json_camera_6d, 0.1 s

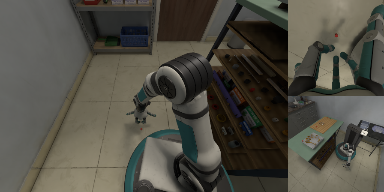R -23 187 827, -1 65 76, -5 76 -65, 24, tips 0 -20 145, 110 -36 132, 12 17 146, -11 16 146, -111 -36 131. Base. Head 12 54. Camera 964, 0 -58 -81
{"arm": {"position": [-0.023, 0.187, 0.827], "rotation": [0.999, 0.039, -0.026, -0.046, 0.756, -0.653], "gripper": 0.024, "thumb": [0.000, -0.020, 0.145], "index": [0.110, -0.036, 0.132], "middle": [0.012, 0.017, 0.146], "ring": [-0.011, 0.016, 0.146], "little": [-0.111, -0.036, 0.131]}, "base": [0.000, 0.000, 0.000], "head": [0.201, 0.949]}

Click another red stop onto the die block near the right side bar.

{"arm": {"position": [-0.023, 0.207, 0.843], "rotation": [0.999, 0.040, -0.025, -0.046, 0.757, -0.651], "gripper": 0.028, "thumb": [0.000, -0.022, 0.146], "index": [0.112, -0.037, 0.129], "middle": [0.013, 0.017, 0.146], "ring": [-0.013, 0.018, 0.147], "little": [-0.113, -0.036, 0.129]}, "base": [0.000, 0.000, 0.000], "head": [0.202, 0.949]}
